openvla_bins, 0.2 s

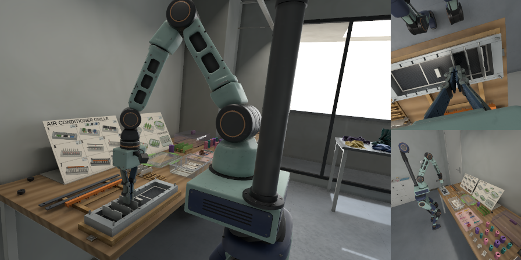R -233 235 755, -8 98 19, -46 13 -88, 2. Base. Camera 1211, 8 -98 -17

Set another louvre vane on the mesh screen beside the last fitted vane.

128 131 128 128 128 128 0 128 128 128
